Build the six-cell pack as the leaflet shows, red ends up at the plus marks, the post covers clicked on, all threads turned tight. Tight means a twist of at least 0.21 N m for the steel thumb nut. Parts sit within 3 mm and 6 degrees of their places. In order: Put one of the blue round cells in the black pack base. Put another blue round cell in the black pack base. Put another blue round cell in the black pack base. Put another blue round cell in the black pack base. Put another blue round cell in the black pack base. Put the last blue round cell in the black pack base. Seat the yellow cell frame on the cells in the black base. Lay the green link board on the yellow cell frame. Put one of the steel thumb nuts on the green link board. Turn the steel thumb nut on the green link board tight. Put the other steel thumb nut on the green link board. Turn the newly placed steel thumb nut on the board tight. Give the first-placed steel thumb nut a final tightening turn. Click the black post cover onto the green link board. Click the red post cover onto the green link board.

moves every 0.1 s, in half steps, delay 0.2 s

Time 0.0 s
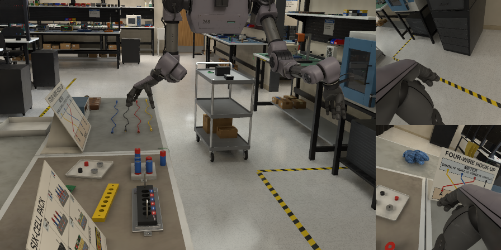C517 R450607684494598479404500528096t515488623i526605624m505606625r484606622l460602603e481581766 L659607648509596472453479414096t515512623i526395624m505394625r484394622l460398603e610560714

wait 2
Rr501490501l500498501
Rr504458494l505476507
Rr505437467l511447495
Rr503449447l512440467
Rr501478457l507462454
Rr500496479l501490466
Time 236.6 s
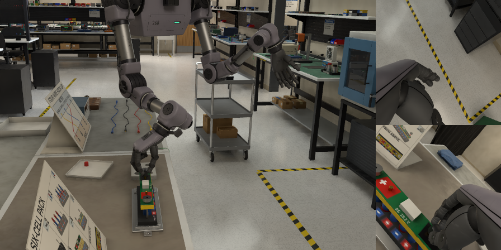C517 R467638573499600500408499461011t515534624i522559625m505559625r488543555l472540551e447579651 L619570679553559439487434426096t515512623i526395624m505394625r484394622l460398603e534575721

R500508500
R500508500
R500506500
hold
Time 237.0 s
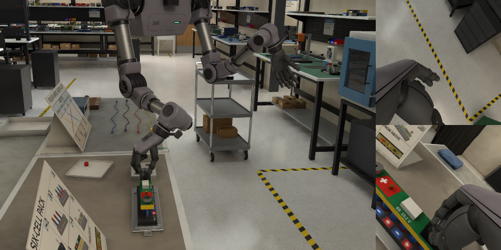C517 R467639573499600500408499461011t515534624i522559625m505559625r488543555l472540551e447579651 L619570679553559439487434426096t515512623i526395624m505394625r484394622l460398603e534575721

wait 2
R500502500t503518494i499489496m500494497r500500501
R500504500t504525490i499485494m500490495
R500506500t504526489
R500508500m500490495
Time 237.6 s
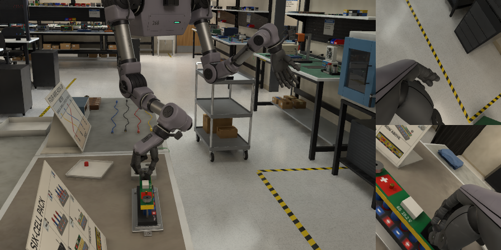C517 R467640573499600500408499461010t515534624i522559625m505559625r488543556l472540551e447579651 L619570679553559439487434426096t515512623i526395624m505394625r484394622l460398603e534575721

R500510500i499484494r500500499
R499514502t504527488m500489495
R499516502t505530486i499482493m500487495
R500518503t506534484i498481492m500486494
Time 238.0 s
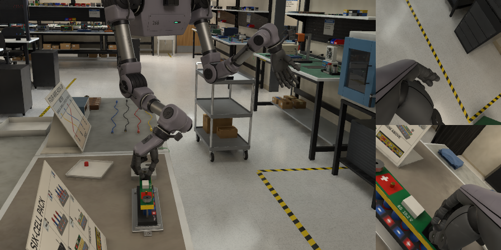C517 R467641573499600499408499461009t515535624i522559625m505559624r488543556l472540551e447578650 L619570679553559439487434426096t515512623i526395624m505394625r484394622l460398603e534575721

R500518503t506536482i498480491m500485493
Rm500484492
hold
hold
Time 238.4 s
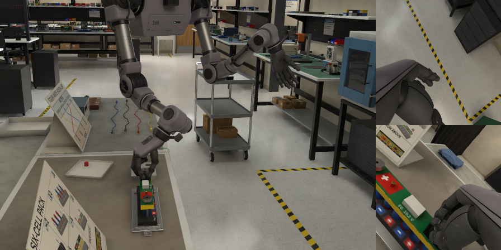C517 R467642573498600499408498461008t515535624i521557625m505559624r488543555l472540551e448578650 L619570679553559439487434426096t515512623i526395624m505394625r484394622l460398603e534575721

R500508503t505536481i499482492m500485493
R500502503
R500498503
R500496503
R500496503
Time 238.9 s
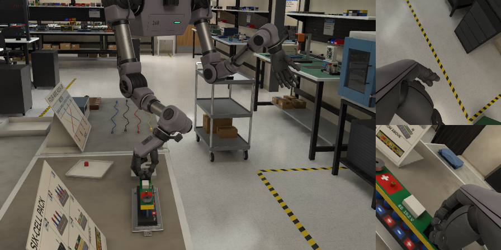C517 R467642573498600499408498461008t514535624i521557625m505559623r488543555l472540551e448578650 L619570679553559439487434426096t515512623i526395624m505394625r484394622l460398603e534575721

Rt505533484i499483493m500486493
R499498502t506536482i498481492m500484493
hold
Rt504528488i499485494m500488494
R500500500t501510497i500495498m500496498
R500504500t500499500i500501500m500500499
Rm500501500
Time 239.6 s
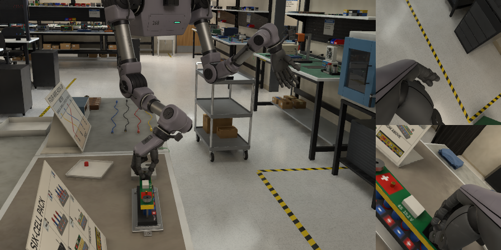C517 R467641573498600499408498461009t514535624i521558625m505559624r488543555l472540551e447578650 L619570679553559439487434426096t515512623i526395624m505394625r484394622l460398603e534575721

Rt500500499i500501500m500501500
Rt500500499m500501500
R500498500t500498499i500503499m500503500
R500488500t500493500i501508499m500508500r500499503l500499502
R498478503t501490501i501512500m500513501r500499505l501498505
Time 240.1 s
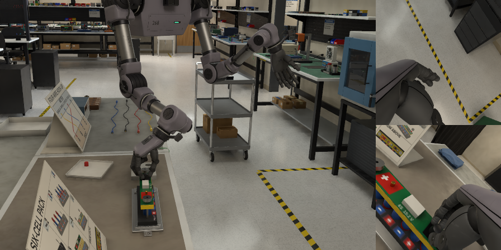C517 R467641573499600500408499461013t514532624i522560625m505561624r488543555l472540551e447578650 L619570679553559439487434426096t515512623i526395624m505394625r484394622l460398603e534575721

R483470520493502500500i501509501m500509501r500499506l501498506
R465468539486504500500i500504501m500503501r500499506l500499505
R446480562480506498500t500499500r500499505l500500504
R435492574475508497500r500499504
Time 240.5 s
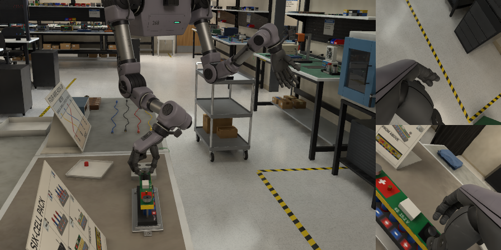C517 R466637574499600497408498462033t515523624i523571625m505572625r488542560l473538555e445579653 L619570678553558439487434426096t515512623i526395624m505394625r484394622l460398603e534575721

R427498581472508497500
R427498581472510497500
R430500580477510498500
R429500579481508499500
